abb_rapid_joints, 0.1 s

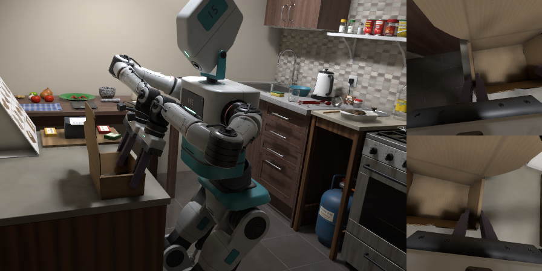R joints 109 10 -100 114 86 -91 100, 401 -26 902, 35 -16 -92, 1 -98 18, 29. L joints 89 51 -80 134 76 -94 82, 401 177 899, 34 0 -94, 0 -100 1, 9. Torso joints 279. Base. Camera 697 1237 1385, -43 -86 -28, -90 42 9
T_ROB_R: MoveAbsJ [109.1,10.3,-99.8,113.6,86.4,-90.6,99.7], vmax, fine, tool0;
T_ROB_R: g_MoveTo 28.8;
T_ROB_L: MoveAbsJ [88.6,51.2,-79.7,134.3,75.9,-94.3,81.6], vmax, fine, tool0;
T_ROB_L: g_MoveTo 8.6;
Set_torso [279.4];
Set_base [0.0,0.0,0.0];

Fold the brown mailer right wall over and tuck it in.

T_ROB_R: MoveAbsJ [108.7,12.0,-100.1,114.9,85.9,-90.1,99.5], vmax, fine, tool0;
T_ROB_R: g_MoveTo 18.8;
T_ROB_L: MoveAbsJ [88.5,50.8,-79.9,134.2,75.7,-94.4,82.0], vmax, fine, tool0;
T_ROB_L: g_MoveTo 0.0;
Set_base [0.0,0.1,0.0];
